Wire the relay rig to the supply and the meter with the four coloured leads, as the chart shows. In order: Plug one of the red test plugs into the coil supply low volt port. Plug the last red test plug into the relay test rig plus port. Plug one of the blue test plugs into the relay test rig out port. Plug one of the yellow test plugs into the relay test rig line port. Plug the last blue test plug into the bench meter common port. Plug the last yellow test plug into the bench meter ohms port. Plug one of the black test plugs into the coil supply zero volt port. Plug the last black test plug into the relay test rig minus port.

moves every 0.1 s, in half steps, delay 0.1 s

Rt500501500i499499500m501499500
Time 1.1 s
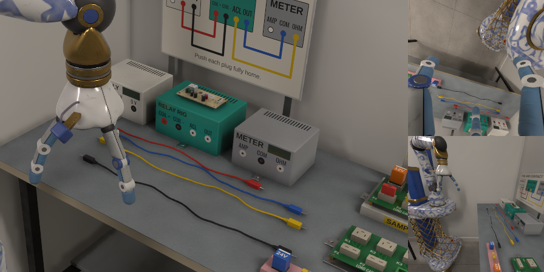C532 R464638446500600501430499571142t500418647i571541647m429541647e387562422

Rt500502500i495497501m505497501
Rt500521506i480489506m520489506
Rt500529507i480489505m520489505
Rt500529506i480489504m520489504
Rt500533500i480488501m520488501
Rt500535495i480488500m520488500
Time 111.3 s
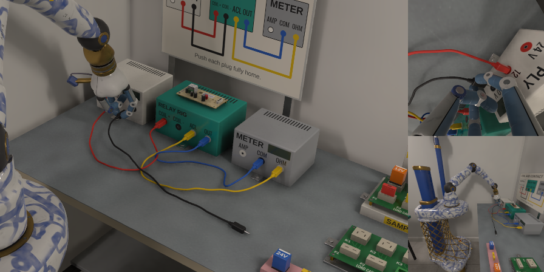C532 R458706603519595525557469576017t500527606i511501642m488502642e409597535

R515500508501498501500
R508500509
R508498512
R509500513
R510500515
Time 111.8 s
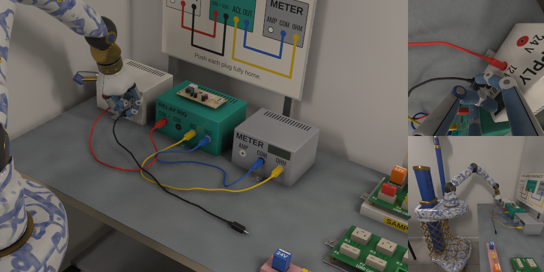C532 R461706606518595525557469576018t500527606i511500641m488501642e411598537

R510500515
R509500510
hold
R501500501
R500500497
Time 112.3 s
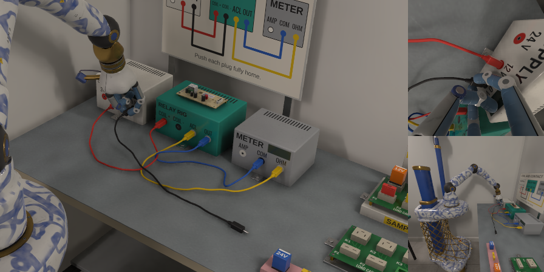C532 R462706607518595525557469576018t500527606i511498641m488499641e412599537

R500500497
hold
R500500500
hold
Ri502504500m499503498
Ri508504499m492504499
Rt500500501i508504499m492504499
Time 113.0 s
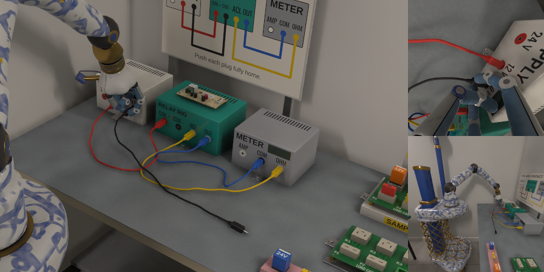C532 R462706607518595526557469576021t500527606i513500641m485502640e412599537

Ri508504498m492504498
Rt500500501i506506503m496505502
Rt500500501i500505504m502504504
Rt500500498i495503503m507502503
Ri495502503m506501503
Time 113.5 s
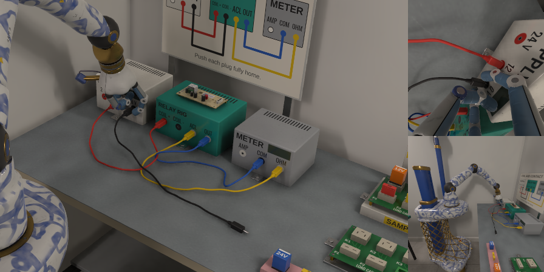C532 R462706607518595526557469576029t500527607i519508643m481508643e412599537

Ri498502503m502501503
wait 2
Rt500500501i499500501
hold
R499500499501500499500t500500502i499500500
R491502490512498492500t500500502
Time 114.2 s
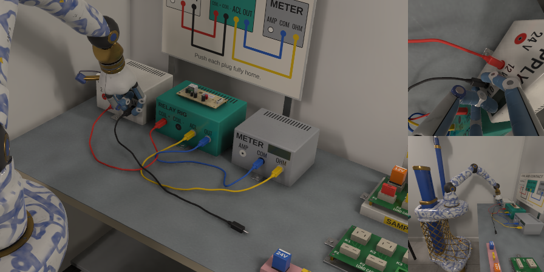C532 R462706607519595526557468576028t500527606i517509647m483509646e412599537

R482504476524496484500
R480504472527496482500
R483504475522498483500
R491502487512498489500
R496498496
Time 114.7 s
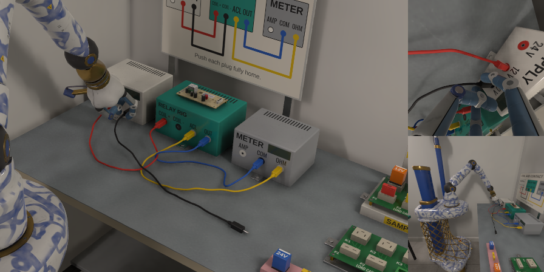C532 R458707602530585543549447569027t500527608i516509647m483509646e413590530

hold
hold
Ri492495501m508496501
Ri488493496m512494497
Ri486492494m513493495
Rm513493493
